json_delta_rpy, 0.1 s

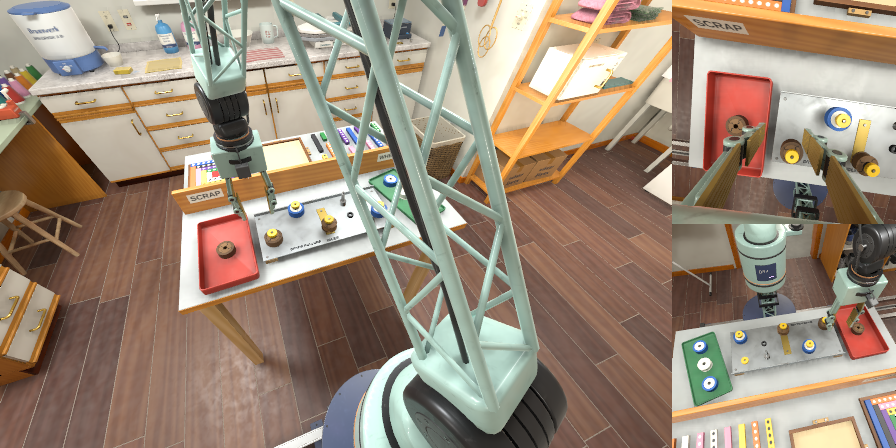R 667 232 119, 0 2 -100, 0 -100 -2, 74. Camera 53 184 707, 61 -22 -76, -33 -94 0

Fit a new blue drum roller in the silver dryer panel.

{"arm": {"position": {"x": 4.5, "y": -22.4, "z": 0.3}}}
